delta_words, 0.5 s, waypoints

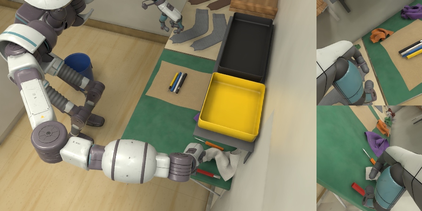R 155 1068 423, 33 94 -10, 35 -2 93, 9, tips 24 37 133, 26 79 136, 9 54 93. L 60 960 1137, 1 100 -1, -94 1 33, 11, tips 24 -36 133, 26 -80 135, 9 -54 93. Base. Camera 1918, -1 83 56, 100 1 0

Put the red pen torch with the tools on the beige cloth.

R right 35 down 11 near 18 tipnear 1 ccw 1 open 1t500498500i500501500m500500500 L down 1 tipaway 0 open 1t500500500i500500500m500500500 B500500500
